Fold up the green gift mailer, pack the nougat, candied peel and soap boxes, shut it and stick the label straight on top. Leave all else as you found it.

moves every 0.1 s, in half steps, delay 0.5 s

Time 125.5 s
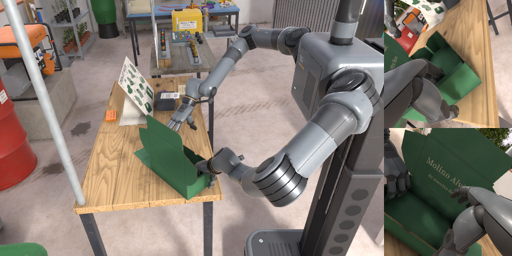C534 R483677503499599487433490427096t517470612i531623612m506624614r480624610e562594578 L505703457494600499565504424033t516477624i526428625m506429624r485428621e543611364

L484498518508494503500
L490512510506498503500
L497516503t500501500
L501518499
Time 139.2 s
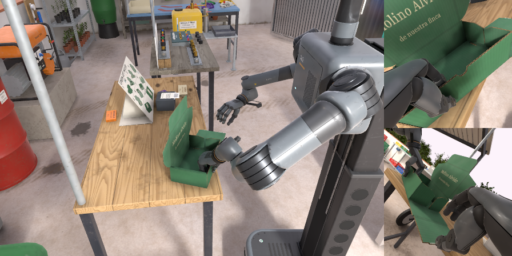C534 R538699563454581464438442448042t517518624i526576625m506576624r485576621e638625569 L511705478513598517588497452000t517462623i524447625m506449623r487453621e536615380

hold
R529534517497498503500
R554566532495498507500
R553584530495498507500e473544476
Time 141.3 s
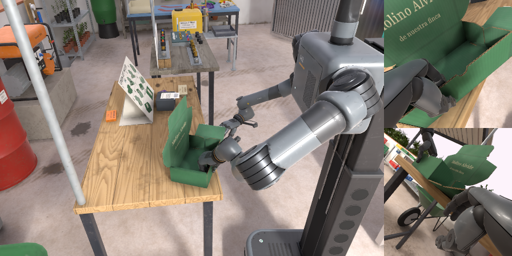C534 R534723557452578460441438449042t517518624i526576625m506576624r485576621e622642560 L511705478513598517587497452000t517462623i524447625m506449624r487453621e536615380

R482438462504494502500
R479444457504494502500
R475450449503494503500e502476517
R474458445504494502500e495478521
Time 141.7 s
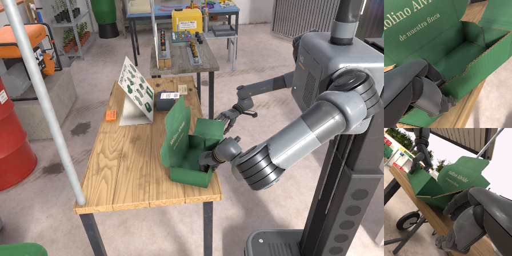C534 R532705554453579460444438445042t517518624i526576625m506575624r485576621e633632566 L511705478513598517587497452000t517462623i524447625m506449624r487453621e536615380

R471466439507490499500e482476528
R469472436510486496500 Li498525487r500503498
R466480436514480492500
R466488439519476488500
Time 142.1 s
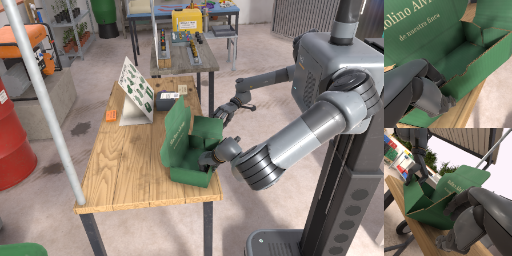C534 R528694547453579461447439441042t517518624i526576625m506575624r485576621e635627568 L511705478513598517587497452000t517462623i524447625m506449624r487453621e536615380

R465494448523474487500
R469500461522476488500i500503500
R481502477514484492500i501506501
Ri501507501
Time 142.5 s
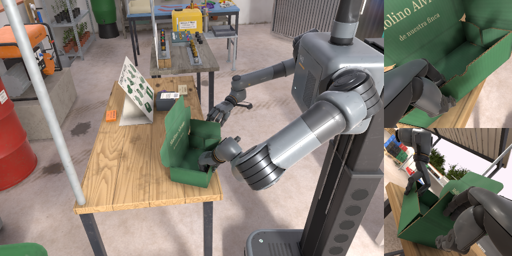C534 R522687534458583462451444433041t517518624i526575625m506576624r485576621e631622574 L511705478513598517587497452000t517462623i524447625m506449624r487453621e536615380

Ri501507501
Ri501507501
R496502498501500499500
R485512492512494492500
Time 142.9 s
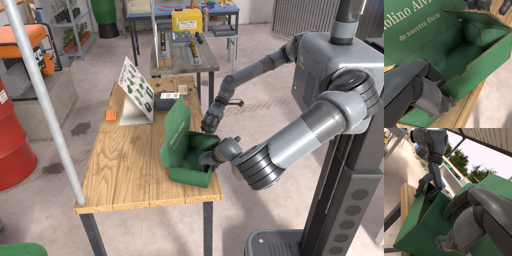C534 R515686524472591469461460417040t517518624i526572624m506576624r485576621e613614583 L511705478513598517588497452000t517462623i524447625m506449624r487453620e536615380

R475522491522486485500
R470532495526486484500
R475538499527488486500i500501500
R483540502525490488500i500499499e448506494
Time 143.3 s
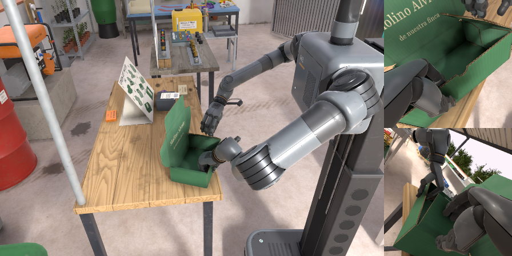C534 R515686524474592470461462416042t517518624i526576625m506576624r485576621e610613584 L511705478513598517588497452000t517462623i524447625m506449624r487453620e536615380

R486538505519492491500i500497499
R488538505512494492500i500497500
R491536502507496493500i500497500
R496524501
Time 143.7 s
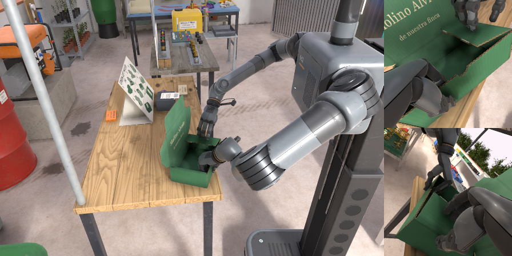C534 R510693522486598485467481407044t517518624i527581625m506576624r485576621e596613584 L511705478513598517588497452000t517462623i524447625m506449624r487453620e536615380

hold
Rm500499500 Lt503471486i498526486m500501500r500502499
hold
Rt500503500i500500501m500500501r500497500
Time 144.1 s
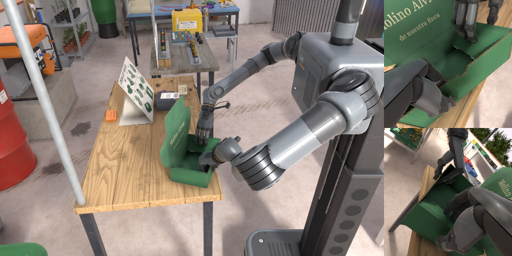C534 R508699523492599494471492405043t517517624i526577625m506577624r485576621e590615582 L511705478513598517588497452000t517462623i524447625m506449624r487453620e536615380

R500506503501500499500t500505500m500500501r500495500
R500508506m500501500r500495500
R501508507501500499500t500504500m500500499r500495500
R501508507t500504500i500500499r500501500
R501510507501500499500t500504500r500501500
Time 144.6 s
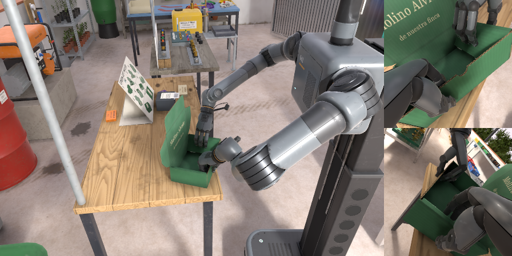C534 R508701523493600495471493405042t517518624i526577625m506577625r485576621e589617581 L511705478513598517588497452000t517462623i524447625m506449624r487453620e536615380

R501510507t500504500
R501508507503500497500t500504500
R501508507t500504500
R503506506
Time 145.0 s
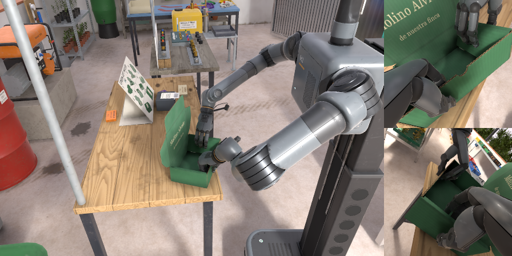C534 R508702524494600496471494404038t517523624i526577625m506577624r485572621e589617581 L511705478513598517588497452000t517462623i524447625m506449624r487453621e536615380

R503504506500502497500t500503500
Rt500503500
Rt500503500i500500501
Rt500503500r500499500
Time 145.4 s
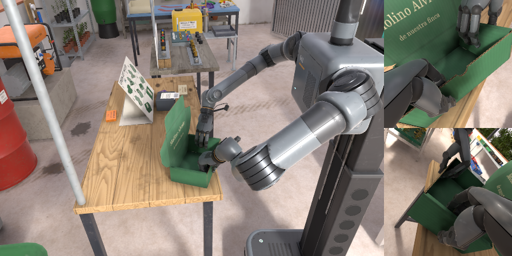C534 R509704525495600497471496404033t517528624i526578624m506577624r485574621e589617581 L511705478513598517588497452000t517462623i524447625m506449624r487453621e536615380

Rt500503500
Rt500503500
Rt500503500i500500499r500499500
Rt500503500
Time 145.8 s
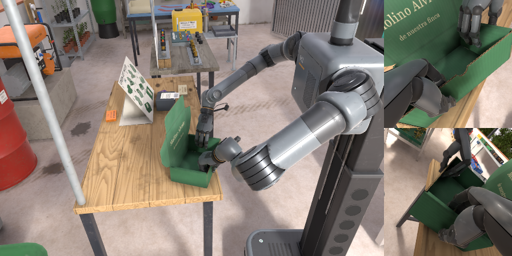C534 R509704526496600497471496404030t517531624i526578624m506577624r485574621e589617581 L511705478513598517588497452000t517462623i524447625m506449624r487453621e536615380

Rt499503500
Rt499503500
Rt500504498i500497500m500499500
R500500503t502516493i499490499m500495499r500497499
R500498506491500502500t504526487i499484497m500491498r500495499
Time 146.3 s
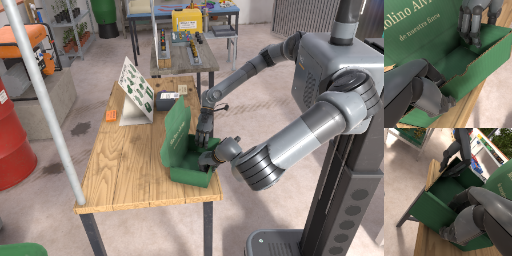C534 R509704526496600497471496404025t517536624i526578625m506577624r485575621e589617581 L511705478513598517588497452000t517462623i524447625m506449624r487453621e536615380

R501494507483498505500t504528486i499483497m500491498r500494499
R500492506487500504500t504526487m500491498
hold
Ri499483496r500494499
R497498500500500500500
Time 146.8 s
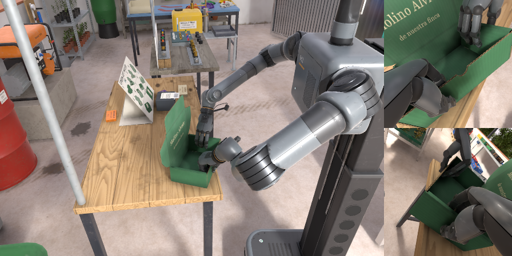C534 R509704526496600497471496404020t517540623i526576624m506576624r485574621e589617581 L511705478513598517588497452000t517462623i524447625m506449624r487453620e536615380

Ri499484496
Li498527485r500501500
hold
hold
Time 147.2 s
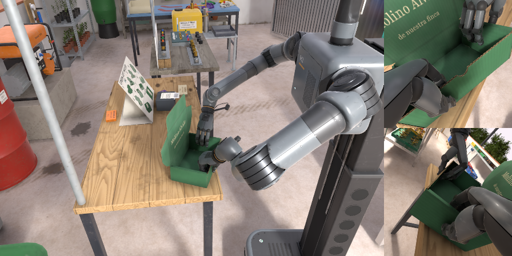C534 R510704527494599489471488405016t517542622i526575625m506575624r485574621e591618581 L511705478513598517588497452000t517462623i524447625m506449624r487453621e536615380

hold
R499498501490500504500
R498498504481500506500
R500500506477500508500
R498500504479500506500t505523488m500492497r500494499
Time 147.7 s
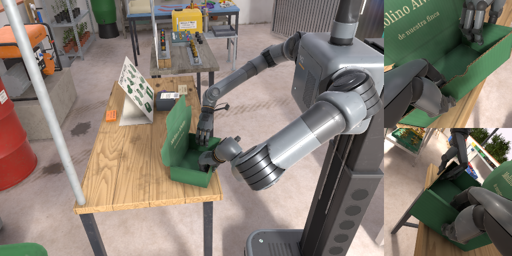C534 R509704527494599490472488405016t517542622i526574625m506574624r485573621e591618581 L511705478513598517588497452000t517462623i524447625m506449624r487453621e536615380

R499500501484500504500
Rt505522490i499485496m500492498r500493499
R500498497
Rm500493498r500494499
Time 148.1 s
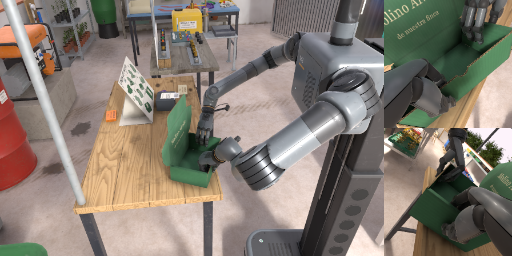C534 R509704527490597479473477407013t517544621i526573624m506574624r485573621e593621580 L511705478513598517588497452000t517462623i524447625m506449624r487453621e536615380

Rt504522489i499488496r500496499
Ri499488497m500495499
hold
hold
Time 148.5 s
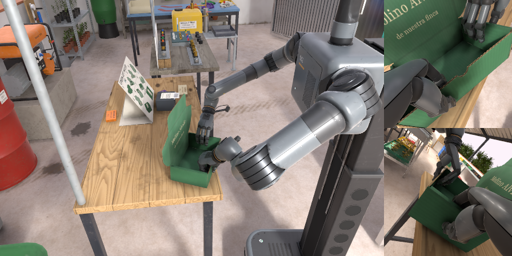C534 R509704528488596473473471408006t517547621i525568624m506570623r485570621e594623579 L511705478513598517588497452000t517462623i524447625m506449624r487453621e536615380

Ri499488496
Rm500495498
R499498496501500499500
R500500494510500496500
R499500493519500494500
R499500493523502492500
R500502492523502492500
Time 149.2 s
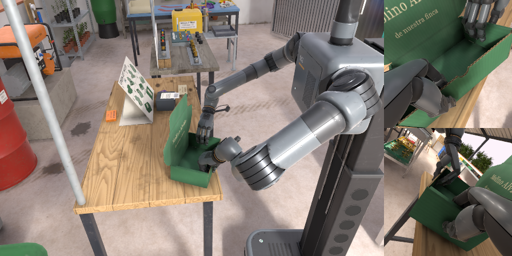C534 R509704528488595473473470408004t517547621i525567624m506568623r485569620e594623579 L511705478513598517588497452000t517462623i524448625m506449624r487453621e536615380

R502502493516500494500e484480506
hold
Rt505522490m500495499
Rr500497500
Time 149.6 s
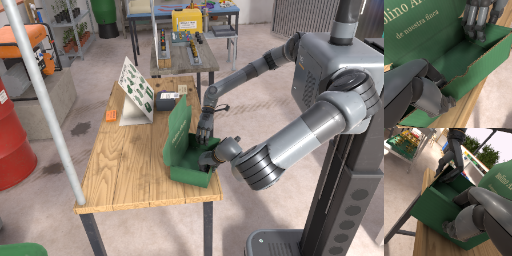C534 R509704528491598482472480406004t517547621i525567623m506568623r485569620e593621580 L511705478513598517588497452000t517462623i524447625m506449624r487453621e536615380

R500500497500500500500t504517493i500491498m500496499r500498500
R500500494t501506497i500497499m500499499r500499500
R499498493t500500499i500501500m500501500r500501500
R499496490t500499499m500502500r500502500
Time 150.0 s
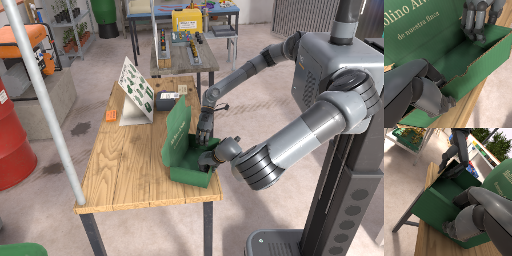C534 R509704528494599491471490405004t517547622i525567623m506568623r486568620e590617581 L511705478513598517588497452000t517462623i524448625m506449624r487453621e536615380

R499490490t500500499i500502500m500502500r500503500
R498472491506500495500t500501499i500503500m500503500r500503500
R498450491510500490500t500502499i500502500m500502500
R499434493513500491500t501503498i500499500m500499500r500499500
R500428494512500492500t501505498i500497500m500497500r500497499
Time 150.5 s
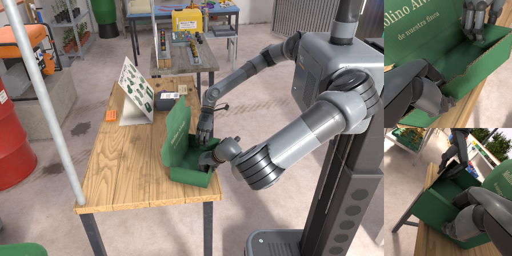C534 R509704527494599491471489405010t516542622i525568623m506569623r485569621e590617581 L511705478513598517588497452000t517462623i524448625m506449624r487453621e536615380

R500452497i500496500m500496500r500496499
Rt500498500r500497500
Rt500487502i500499501m500498501
Rt500486502m500500501
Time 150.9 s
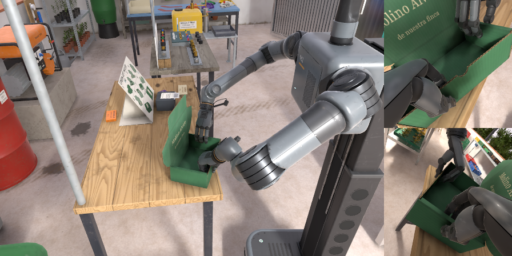C534 R509694526499600497471497404016t516538623i526570623m506571623r485571621e588611583 L511705478513598517588497452000t517462623i524448625m506449624r487453621e536615380

R500500500t500489502i500501501
hold
R500500503t500504500i500496500m500496500r500496501
R500500506t500506500m500496501
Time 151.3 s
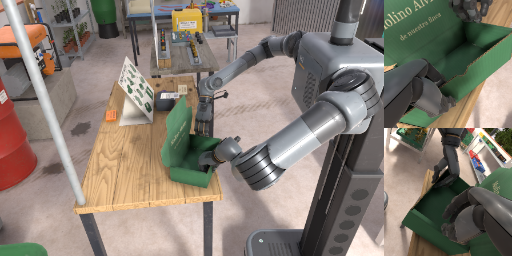C534 R509688525500600500471500404009t517541622i525566623m506567623r486568620e588608585 L511705478513598517588497452000t517462623i524448625m506449624r487453621e536615380

R498500507t500506500i500495500m500496501r500496500
Rt500505500i500495500m500495500r501494500
Rt500505500i500495500m500494500
Rt500505500i500495500m500494500r500495500
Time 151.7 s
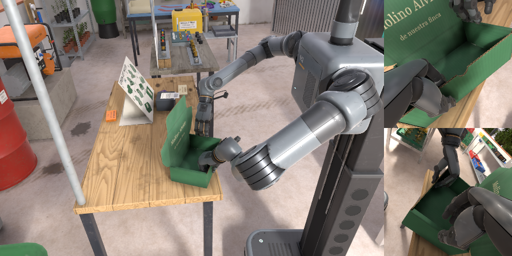C534 R509688525501600500471500404023t517528624i525567625m506567624r486567620e588608585 L511705478513598517588497452000t517462623i524448625m506449624r487453621e536615380

R500504500t500505500i500495500m500495500r501494500
R500512500t500505500i500495500m500494500r501494500
R500518500t500502500i500496500m500497500r500495500
R500518500t501509497i500495498m500497498
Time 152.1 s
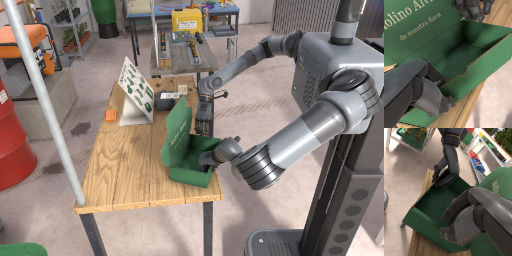C534 R509688526501600500471500404009t517535624i525560625m506561625r486561621e588607585 L511705478513598517588497452000t517462623i524448625m506449624r487453621e536615380

R500516500t502520492i499489495m500494497
R500516500t503523490i499487494m500493497
R500516503t502514495i499492497m500496499
R500516503t501505498i500497499m500500501
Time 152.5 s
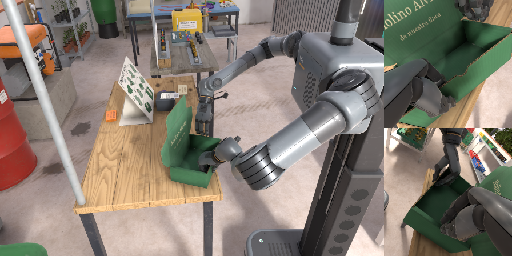C534 R509690526501600500471500404000t517541624i524554625m506553625r487553621e588609584 L511705478513598517588497452000t517462623i524448625m506449624r487453621e536615380

R500516503501500499500t501501499i500500501m500501501
Rt501505498i500498500m500500501r500496500
Rt501508497i500498499r500499500
Rt502509497i500497499r500501500
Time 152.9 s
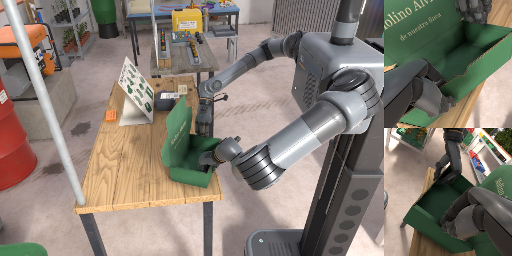C534 R509692526500600499471499404000t516544623i524552624m506551623r487552621e587610584 L511705478513598517588497452000t517462623i524447625m506449624r487453621e536615380

Rt502511497i500496499m500500501 Lt504471487
R500516506t502512496i500495498
R500520506m500499500
R500522506t502513495
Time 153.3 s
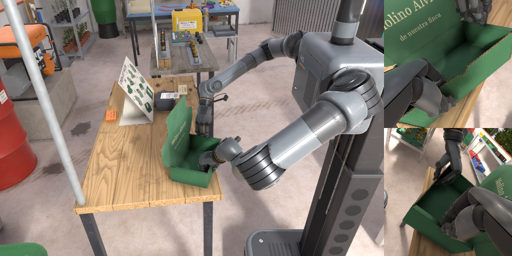C534 R509692526500600500471500404000t516542623i524551624m506550623r487550621e587610584 L512705478513598517588497452000t517462623i524447625m506449624r487453621e536615380

R501522507t502514495i500494498
Rt503515494m500499500
Rt503516494i499493497
Rt503517494i499492497m500498500
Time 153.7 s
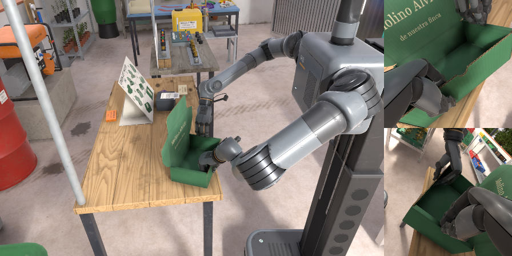C534 R509692526500600500471500404000t516542623i524551624m506549623r487552621e587610584 L512705478513598517588497452000t517462623i524447625m506449624r487453621e536615380

Rt503518493
Rt503519492i499491496
Rm500497500
R501514507t504520491i499490495m500497499 L500506500
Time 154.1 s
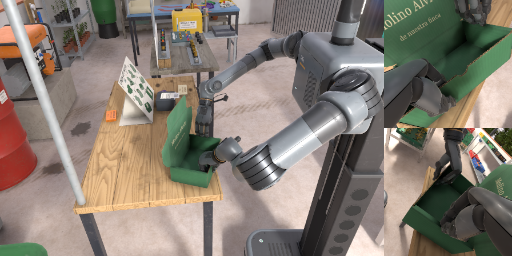C534 R509692526500600500471499404000t516543623i524551624m506550622r487552621e587610584 L512705478513598517588497452000t517462623i524447625m506449624r487453621e536615380

R498490513t504521491i499489495m500496499 L499502499
R492470524t504521491 L499500499
R480460543t504522490i499487494r500498500
R472466561i499486494m500494497r500500499 L501500504500498500500
R461476579t504523489 L497500517500494500500
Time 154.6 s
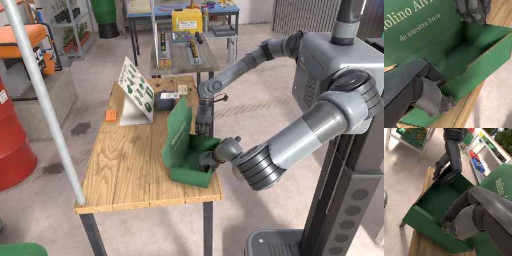C534 R509692526500600500471500404000t516544623i524551624m506550622r487552621e587610584 L512705478513598517588497452000t517462623i524447625m506449624r487453621e536615380

R455484593t505524488i499485493e479492498 L492498529500490500500
R452490599m500493497 L487498539500484500500
R451490600 L487502545500482500500e494516544
R452488596t503516492i499490496m500496498 L490502548500480500500
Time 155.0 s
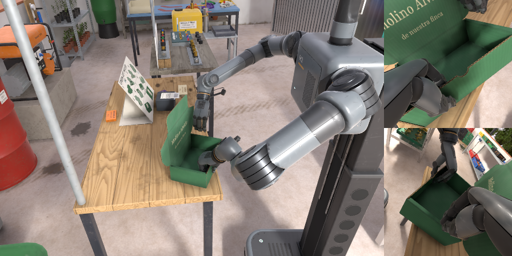C534 R506686533500600500471500404000t516545623i524553624m506551624r487551621e588607585 L511705478513598516588496452000t517462623i524448625m506449624r487452621e536614379

R455488596501500501500t502508496i500495498m500499499 L485500549500480500500
R455488596t501500499i500499500m500501501 L485500552500478500500
R458490585t500500499i500501500m500501501 L484498553500478500500e502518561
R477496549t500500499 L485500555500478500500t505471486m500501499r500504498e505516564
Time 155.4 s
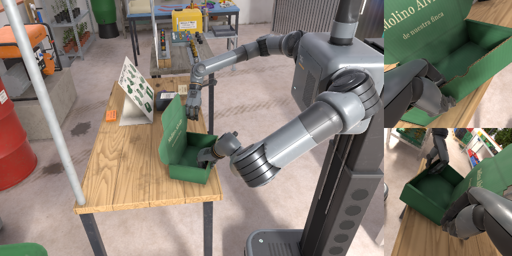C534 R495683555501600500471500404000t516546622i524552624m506551624r487552620e582606584 L509705486511598518593496462000t517462623i524448625m506448624r487452621e534618387

R494500514 L484500556500478500500e509516565
Ri500499500 L487500553501478501500e512516566
Rt500502500 L488498549500478503500
L488498546499480501500
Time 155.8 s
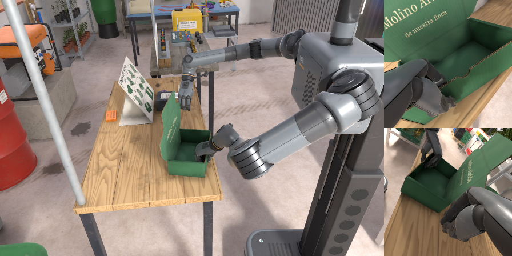C534 R487680573500600499471499404000t516543622i524553625m506552624r487552620e574608580 L506705496509598519597496476000t517462623i524448625m506448624r487451622e535622396

L488500543500482500500
L489502538500484500500
R500500500t500502499i500498499 L490500528500488500500
L497498514501494501500
